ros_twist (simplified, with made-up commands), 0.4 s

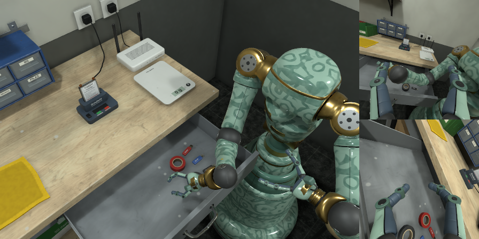R 503 -95 202, 56 -65 -51, -27 -73 63, 27, tips 0 -20 96, 0 19 97. L 364 116 412, -4 -100 -7, -98 2 21, 83, tips 0 50 96, 0 -49 97. Camera 776 216 1021, -44 -46 -77, -72 69 0

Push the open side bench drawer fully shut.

right_twist: {linear: {x: -0.053, y: 0.228, z: -0.088}, angular: {x: -0.04, y: 0.25, z: 0.45}}
right_gripper: {position: 0.028}
right_thumb: {thumb_x: 0.000, thumb_y: 0.000, thumb_z: 0.000}
right_index: {index_x: 0.000, index_y: 0.000, index_z: 0.000}
left_twist: {linear: {x: 0.000, y: 0.000, z: 0.000}, angular: {x: 0.00, y: 0.00, z: 0.00}}
left_gripper: {position: 0.083}
left_thumb: {thumb_x: 0.000, thumb_y: 0.000, thumb_z: 0.000}
left_index: {index_x: 0.000, index_y: 0.000, index_z: 0.000}
